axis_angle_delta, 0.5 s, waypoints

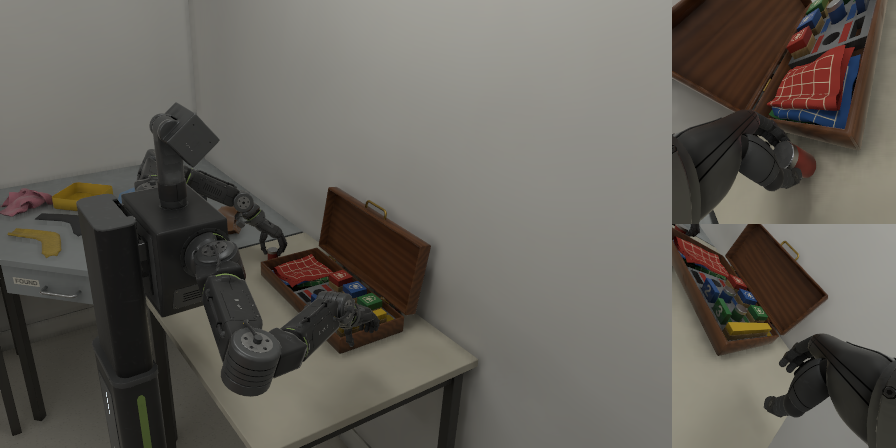R 371 -315 147, 19 9 -98, 89 41 21, 43, tips 12 12 104, 18 67 105, 3 68 105, -11 68 102, -24 69 92. L 487 343 51, 0 0 -100, -79 62 0, 33, tips 13 -17 104, 18 -62 105, 4 -62 105, -10 -60 102, -23 -62 92. Base. Camera -394 -1358 1048, 50 75 -42, 84 -55 2

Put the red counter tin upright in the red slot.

right position: 0.0 0.0 0.0; rotation: 1.00 -0.04 0.00 0.1; gripper: 4.4; thumb: 0.0 0.0 0.0; index: 0.0 0.0 0.0; middle: 0.0 0.0 0.0; ring: 0.0 0.0 0.0
left gripper: 1.5; thumb: 0.1 -1.3 -0.2; index: -0.1 0.9 -0.2; middle: 0.0 0.3 -0.1; ring: 0.0 0.3 0.0; little: 0.0 0.3 0.0
base: 0.0 -0.1 0.0
